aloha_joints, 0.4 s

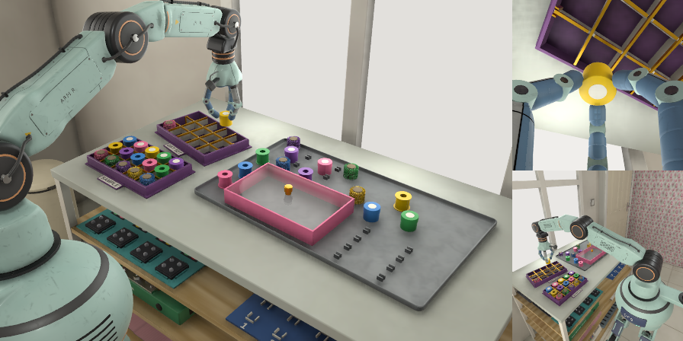R joints 83 61 42 9 75 -77, 76 -686 85, 1 0 -100, 99 -15 1, 32, tips 0 -24 147, 21 12 146, -21 12 147. Torso joints 267. Base. Camera -919 295 737, 57 -64 -52, -75 -66 -2
[1.443, 1.072, 0.741, 0.158, 1.311, -1.336, 0.23, 0.000, -0.024, 0.147, 0.021, 0.012, 0.146, -0.021, 0.012, 0.147, 0.267, 0.000, 0.000, 0.000]

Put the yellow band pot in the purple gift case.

[1.449, 1.073, 0.742, 0.160, 1.311, -1.341, 0.12, 0.000, -0.021, 0.145, 0.016, 0.010, 0.144, -0.016, 0.009, 0.144, 0.266, 0.046, 0.001, 0.000]
